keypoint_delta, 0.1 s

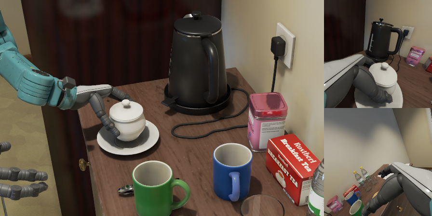R -237 518 641, 72 35 60, 65 -3 -76, 96, tips 15 -12 123, 21 106 124, 4 106 125. L -110 712 1030, 70 64 -33, -43 0 -90, 80, tips 15 2 125, 21 -93 126, 4 -93 126. Camera 774, -2 55 83, 100 3 0

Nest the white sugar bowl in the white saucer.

R500500500 L500506499506501513493501486t502478501i500514501m501508500
